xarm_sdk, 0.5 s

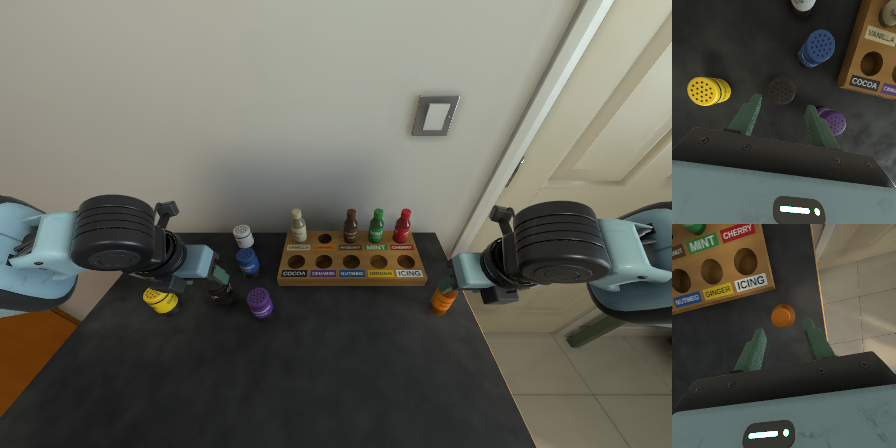R 421 -237 976, 34 1 -94, 0 -100 -1, 52. L 444 263 967, 34 1 -94, 0 -100 0, 61. Base. Head 0 42. Camera 183 0 1351, 74 0 -67, 0 -100 0
right.set_servo_cartesian([421.2, -236.9, 976.2, -179.5, -19.7, 0.1])
right.set_gripper_position(405)
left.set_servo_cartesian([444.0, 263.4, 967.1, -179.7, -19.6, 0.0])
left.set_gripper_position(472)
base.move(0.0, 0.0, 0.0)
head.move(0.1, 42.0)

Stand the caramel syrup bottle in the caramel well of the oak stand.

right.set_servo_cartesian([424.6, -236.9, 966.0, -179.6, -19.7, 0.1])
left.set_servo_cartesian([444.0, 263.4, 967.0, -179.7, -19.7, 0.0])
base.move(-0.2, 0.0, 0.0)
